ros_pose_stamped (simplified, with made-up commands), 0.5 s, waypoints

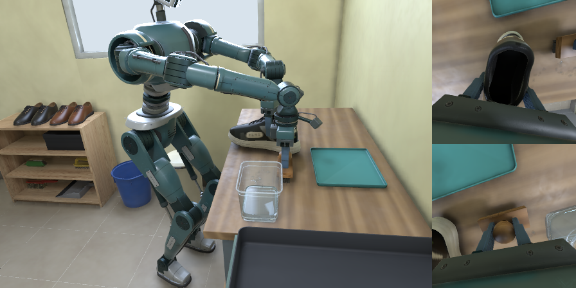R 598 -215 53, 0 0 -100, 24 -97 0, 37. L 505 -51 81, 1 0 -100, -11 -99 -1, 70. Base. Camera 853 -1054 517, -46 78 -42, 87 48 -7
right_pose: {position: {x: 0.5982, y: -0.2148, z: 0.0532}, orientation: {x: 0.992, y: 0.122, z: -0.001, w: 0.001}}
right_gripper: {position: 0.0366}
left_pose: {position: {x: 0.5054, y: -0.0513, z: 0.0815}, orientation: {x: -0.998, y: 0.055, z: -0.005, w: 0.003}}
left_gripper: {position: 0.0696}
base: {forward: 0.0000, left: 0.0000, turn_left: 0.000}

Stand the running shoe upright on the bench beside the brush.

right_pose: {position: {x: 0.5971, y: -0.2153, z: 0.0463}, orientation: {x: 0.992, y: 0.123, z: -0.005, w: 0.002}}
right_gripper: {position: 0.0000}
left_pose: {position: {x: 0.5110, y: -0.0537, z: 0.0820}, orientation: {x: -0.991, y: -0.137, z: 0.000, w: 0.001}}
left_gripper: {position: 0.0606}
base: {forward: -0.0001, left: 0.0000, turn_left: 0.000}
